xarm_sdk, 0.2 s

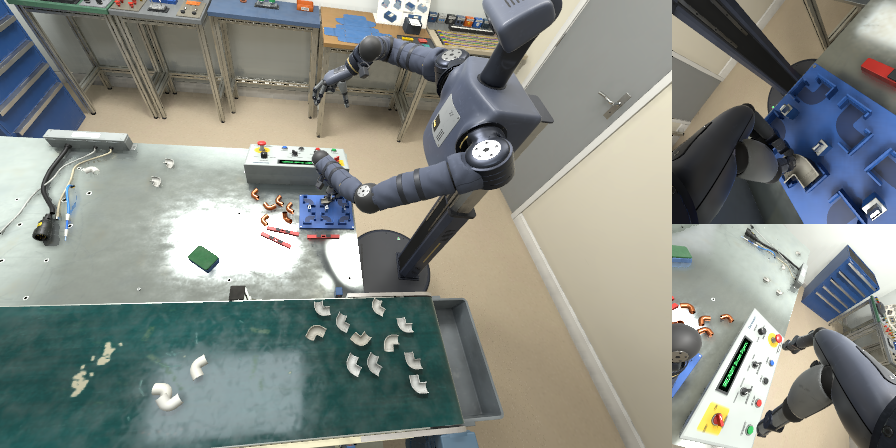R 465 -203 395, -1 0 -100, 100 0 -1, 96, tips 15 -12 123, 24 101 126, 6 106 126, -10 40 66, -21 39 60. L 419 -27 44, 18 -4 -98, 98 -11 18, 0, tips 15 -37 125, 17 -49 125, 7 -44 69, -10 -41 61, -21 -40 55. Base. Camera 506 752 1011, -9 -56 -83, -99 -2 13
right.set_servo_cartesian([465.0, -203.4, 395.0, -179.6, -0.1, 89.9])
right.set_gripper_position(850)
right.move_thumb(14.6, -12.3, 122.9)
right.move_index(23.5, 101.5, 125.7)
right.move_middle(6.1, 106.0, 125.7)
right.move_ring(-9.7, 40.4, 65.9)
right.move_little(-21.2, 39.1, 59.6)
left.set_servo_cartesian([418.5, -27.3, 43.8, 169.3, 1.4, 83.3])
left.set_gripper_position(0)
left.move_thumb(14.9, -37.1, 124.7)
left.move_index(17.4, -49.4, 125.0)
left.move_middle(6.7, -43.8, 68.9)
left.move_ring(-9.9, -40.8, 61.1)
left.move_little(-21.0, -40.4, 55.2)
base.move(0.0, 0.0, 0.0)

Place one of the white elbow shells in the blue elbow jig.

right.set_servo_cartesian([465.0, -203.2, 395.1, -179.6, -0.1, 89.9])
right.move_thumb(14.7, -12.5, 123.0)
right.move_index(23.9, 105.5, 124.1)
right.move_middle(6.5, 105.4, 125.6)
right.move_ring(-9.8, 40.6, 65.6)
right.move_little(-20.9, 39.0, 59.6)
left.set_servo_cartesian([418.7, -27.5, 35.6, 169.3, 1.4, 83.1])
left.move_thumb(15.7, -43.1, 122.9)
left.move_index(17.4, -47.4, 123.9)
left.move_middle(6.7, -43.8, 68.8)
left.move_ring(-10.0, -40.9, 60.7)
left.move_little(-20.6, -40.4, 55.2)
